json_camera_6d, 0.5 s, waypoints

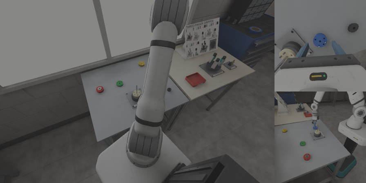R 128 -15 880, -1 61 79, 100 1 0, 81. Camera 755, 0 -60 -80
{"arm": {"position": [0.128, -0.015, 0.880], "rotation": [0.012, -0.794, 0.608, 1.000, 0.013, -0.003], "gripper": 0.081}}

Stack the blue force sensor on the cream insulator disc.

{"arm": {"position": [0.127, 0.014, 0.914], "rotation": [0.008, -0.795, 0.606, 1.000, 0.008, -0.003], "gripper": 0.081}}
